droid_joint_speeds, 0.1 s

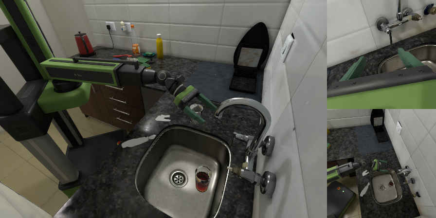R joints 33 95 -45 -32 50, 692 -536 968, 50 -78 -38, -84 -54 0, 95. Torso joints 565. Camera 392 -957 1408, 19 75 -63, 96 -29 -5

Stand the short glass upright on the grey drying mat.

[-0.38, -0.109, -0.35, -0.44, 0.47, 0.05, 0.000]
